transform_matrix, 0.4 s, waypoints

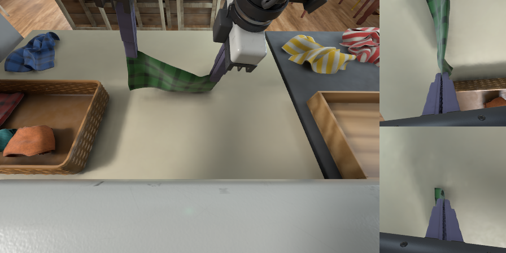R 444 -66 876, 30 15 -94, -95 0 -30, 2. L 462 133 933, 10 22 -97, -99 0 -10, 2. Base. Head 0 60. Camera 137 0 1145, 50 0 -87, 0 -100 0
right matrix: 0.043 -0.954 0.298 0.444 -0.989 0.003 0.151 -0.066 -0.144 -0.301 -0.943 0.876; gripper: 0.002
left matrix: 0.021 -0.995 0.101 0.462 -0.976 0.001 0.216 0.133 -0.215 -0.103 -0.971 0.933; gripper: 0.002
base: 0.000 0.000 0.000
head: 0.000 1.046

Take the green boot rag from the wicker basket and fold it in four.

right matrix: 0.002 -0.991 0.137 0.420 -0.999 0.005 0.051 -0.070 -0.051 -0.137 -0.989 0.917; gripper: 0.000
left matrix: 0.008 -0.997 0.076 0.426 -0.997 -0.002 0.083 0.139 -0.083 -0.076 -0.994 0.936; gripper: 0.000
